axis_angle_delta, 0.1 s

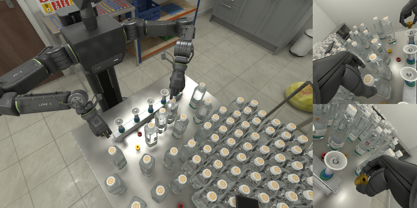R 458 -216 148, 1 0 -100, 100 8 1, 19, tips 13 22 104, 20 53 105, 4 53 105, -8 33 49, -18 33 44. L 524 121 249, -9 -11 -99, -75 66 0, 36, tips 13 -6 104, 12 -73 105, 5 -37 63, -8 -34 55, -18 -32 50. Base. Camera 831 -242 823, -43 38 -82, 64 77 3

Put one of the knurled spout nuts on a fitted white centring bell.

right position: -0.8 5.5 5.7; rotation: 0.24 0.75 0.62 0.2; gripper: 0.5; thumb: 0.1 1.8 -0.6; index: -0.1 -0.9 -0.3; middle: 0.0 -0.9 -0.4; ring: 0.0 0.1 -0.1; little: 0.0 0.1 -0.1
left position: 0.0 0.0 0.0; gripper: 3.7; thumb: 0.0 0.1 0.1; index: 0.0 0.0 0.0; middle: 0.0 0.0 0.0; ring: -0.1 0.0 0.0; little: 0.0 0.0 -0.1
base: 0.0 0.0 0.0
